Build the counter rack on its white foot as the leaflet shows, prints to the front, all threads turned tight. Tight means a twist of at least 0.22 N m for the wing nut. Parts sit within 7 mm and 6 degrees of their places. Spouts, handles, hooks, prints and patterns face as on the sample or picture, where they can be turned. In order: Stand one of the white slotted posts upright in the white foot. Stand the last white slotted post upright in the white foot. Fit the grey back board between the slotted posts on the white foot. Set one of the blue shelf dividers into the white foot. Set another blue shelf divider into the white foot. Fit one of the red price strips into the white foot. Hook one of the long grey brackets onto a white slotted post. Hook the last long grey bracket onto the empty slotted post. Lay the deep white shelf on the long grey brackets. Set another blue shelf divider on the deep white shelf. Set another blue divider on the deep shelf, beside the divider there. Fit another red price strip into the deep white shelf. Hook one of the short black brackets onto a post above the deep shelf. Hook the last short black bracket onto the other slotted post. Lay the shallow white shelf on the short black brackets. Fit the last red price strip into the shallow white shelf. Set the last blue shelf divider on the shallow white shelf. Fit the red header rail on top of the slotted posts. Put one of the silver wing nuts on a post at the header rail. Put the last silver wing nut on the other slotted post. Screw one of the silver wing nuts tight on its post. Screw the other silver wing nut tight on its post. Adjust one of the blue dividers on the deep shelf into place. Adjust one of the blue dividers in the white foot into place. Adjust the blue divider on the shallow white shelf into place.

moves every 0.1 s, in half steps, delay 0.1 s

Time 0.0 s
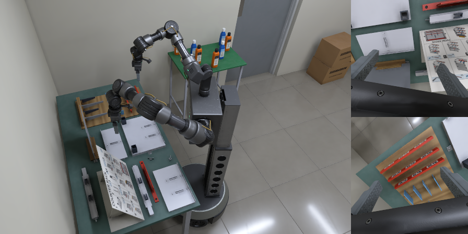C546 R441824676500600500502500400110e498742700 L423812538500600500502500400110e474737500

hold
R500496500 L500496500
R500484500e500486500 L500484500e500486500
R502470499e500470500 L500470500e500468500
R502454499e500456500 L502454499e500456500
R502446499e503450498 L502444499e502450503
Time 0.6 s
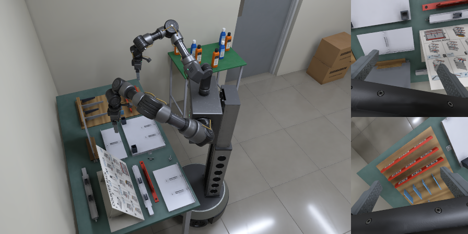C546 R441821676500600500502500400110e498740700 L422809538500600500502500400110e474735500

R500446500e502450496 L502444499e502450503
R500452500e502452499 L500452500e501454502
R500456500e500456500 L500458500e499456498
R500454500e500454500 L500456500e500454500
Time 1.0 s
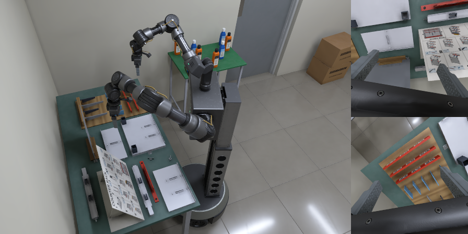C546 R441811676500600500502500400110e498730699 L423798537500600500502500400110e475725501

R500452500e500454500 L500454500e500454500
R500452500e500454500 L502454499e500454500
R500454500e500454500 L502454499e500454500
R500458500e500456500 L500456500e499456498
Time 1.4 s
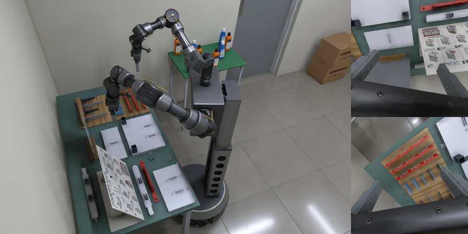C546 R441801676500600500502500400110e498721699 L423789538500600500502500400110e475716501

R500462500e498458501 L500462500e498458497
R500472500e497466505 L500472500e495464494
hold
R502496499
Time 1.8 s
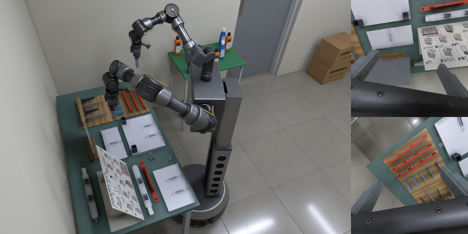C546 R441794676500600500502500400110e498712700 L423781538500600500502500400110e474707500

hold
hold
hold
B499500499
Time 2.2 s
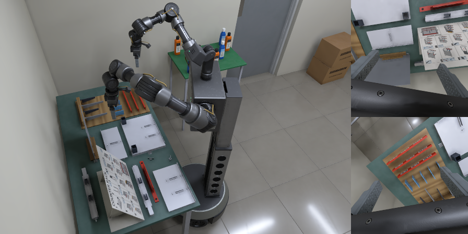C546 R441793676500600500502500400110e498712700 L423781538500600500502500400110e474707500

B494500492
B485500477
R505498503 L505496503 B475501461
R513498507 B466502447
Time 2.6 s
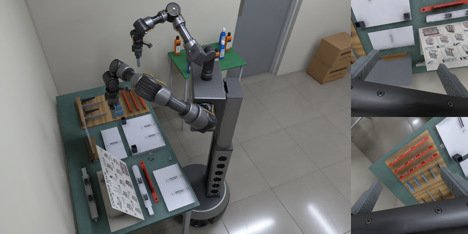C546 R446794678501600500499500400110e504712702 L423782541501600500499500400110e475707503

L515492509 B459502438
B456503434
R506496498 L504498499 B455503432
B457503436
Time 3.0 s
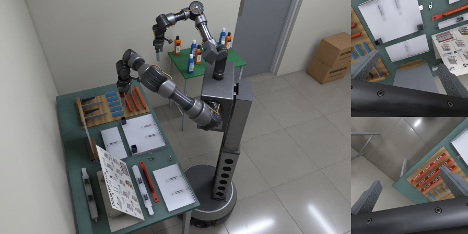C546 R485794698500600500481500402110e545712709 L438781567500600500481500402110e480707519

B461502443
R495498497 L496500495 B469502454
B477501466
R492502499 L493502498 B488501483
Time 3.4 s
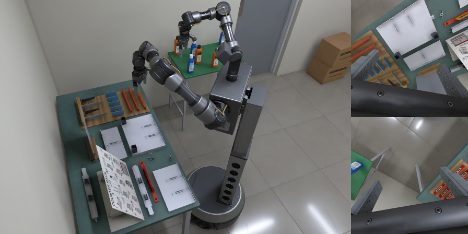C546 R529793709500600500462500407110e592712708 L458781589500600500462500407110e490707535

hold
R485502497 L486506495
hold
hold
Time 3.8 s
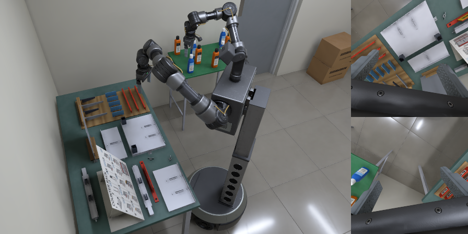C546 R532793709500600500461500408110e593712708 L459781590500600500461500408110e491707535

hold
hold
hold
hold
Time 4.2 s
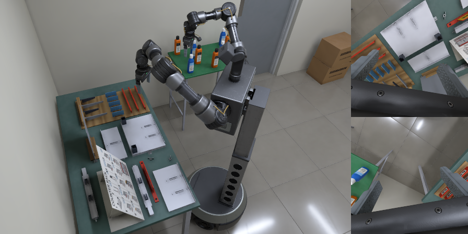C546 R532793709500600500461500408110e593712708 L459781590500600500461500408110e490707535

hold
hold
hold
L504516482500504500500
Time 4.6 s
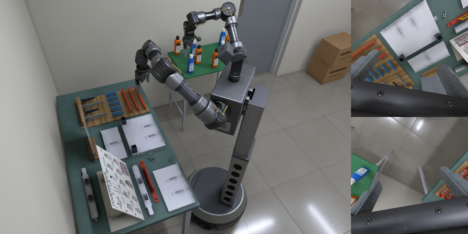C546 R531794709500600500461500408110e593712708 L458781590500600500461500408110e490707535

L501536459497508500460
L498560433496514498460
L495574415495518497460
L496582407496520495460
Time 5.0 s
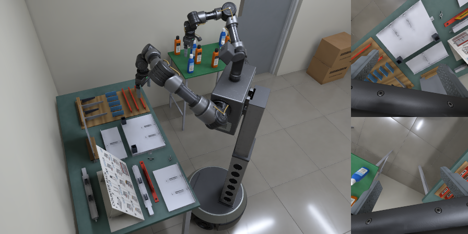C546 R532794709500600500461500408110e593712708 L459787584500600498456499410106e487709528

L498580410496522495460e472532428
L499582412495522497500e477532434
L499582412495520497500e478536436
L498582410495518497500e478542436
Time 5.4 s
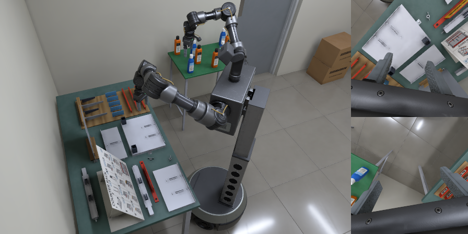C546 R532793709500600500461500408110e593712708 L458804565503600495443498418055e481716514

L495582410496518495500e475552433
L494582408496518495500e476562430
L496580407496520495500
L497578408496520498500
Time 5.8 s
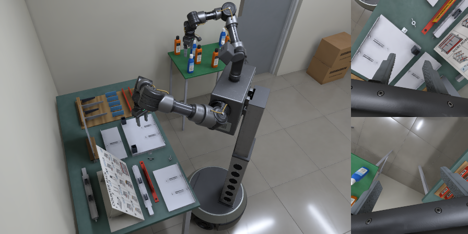C546 R532793709500600500461500408110e593712708 L457821547505600492433497426052e476726500

L497578408496518498500e490564432
L500580409496518498500
L499580404496518495500
L499578404496518495500e505560438
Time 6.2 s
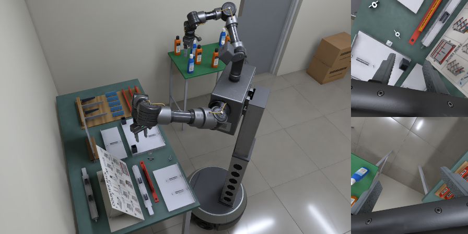C546 R532793709500600500461500408110e593712708 L457837529506599489424497435052e474739487

L499576404496516498500e510564434
L500576406496516498500e512564440
L501576408496518498500e516566439
L500578406498518497500e520564444
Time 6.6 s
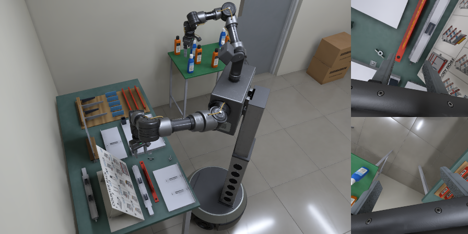C546 R532793709500600500461500408110e593712708 L457852510507599486416498445052e475751474

L501578408498518497500e522566450
L501580410496518495500e523568449
Re500498500 L500576419495518497500e520564461
L501566443496514498500e514552479
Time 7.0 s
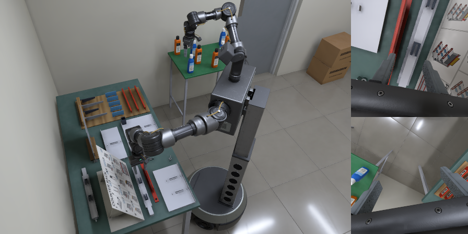C546 R532793709500600500461500408110e593712708 L457868492508598483410500456052e479764464

L501552472e505540494
L499530493500504500500e503524498
hold
hold
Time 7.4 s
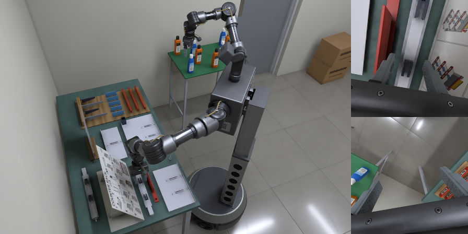C546 R532793709500600500461500408110e593712708 L457879484508598481407500462052e481773461

hold
L501514502
L500530503
L498542504
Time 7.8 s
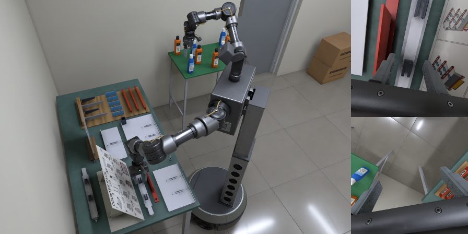C546 R532793709500600500461500408110e593712708 L457880484508598481407500463052e481774461

L497542502
L500538500e501532504
L502532499
L502520499
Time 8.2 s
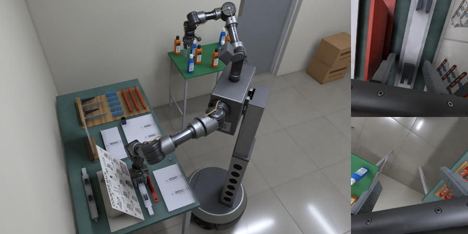C546 R532794709500600500461500408110e593712708 L457888484508598481407500463052e480779464

hold
hold
L501500502498500501460
L500500500498500501460
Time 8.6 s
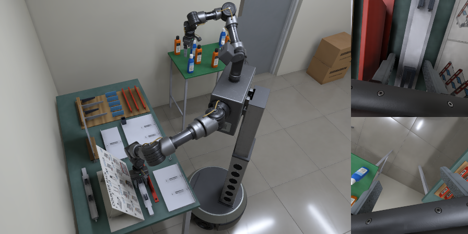C546 R532793709500600500461500408110e593712708 L457891484508598481407500463052e480781464

L500500500500500500460
L500500500500498500462
hold
hold
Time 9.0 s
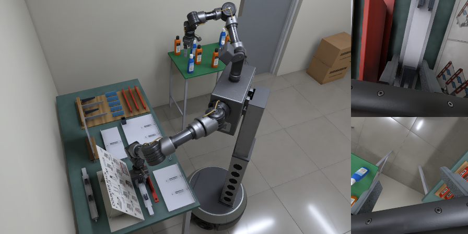C546 R532793709500600500461500408110e593712708 L457891484507598480407499462038e480781464

L500482500
L500464500
L500448500500500500500
L501440504501502502500
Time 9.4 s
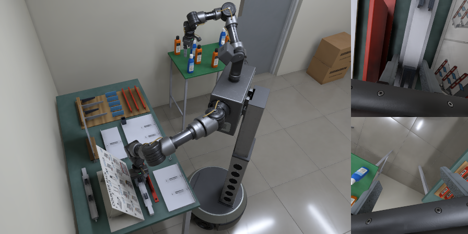C546 R531793709500600500461500408110e593712708 L457885484507598480408499462038e481778462

L493432523506504511500
L483426546510506523500
L476424570515508529500
L471422586519508531500
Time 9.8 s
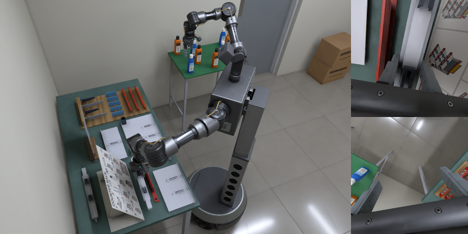C546 R532793709500600500461500408110e593712708 L454874490497599485407492465038e483773458

L467422597522506531500
L466424600525504532500e499474498
L466426603526504530500e495478504
L468428601527502532500e492482506
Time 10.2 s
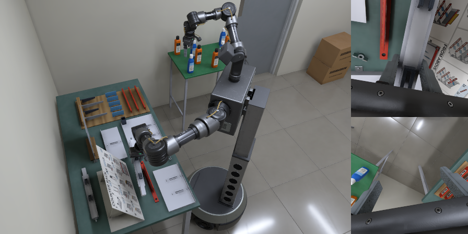C546 R532793709500600500461500408110e593712708 L448858509475597502409477466038e485768456

L466430600527502532500e489486511
L465430598527500532500
L465434595526498530500
L467436594527496532500
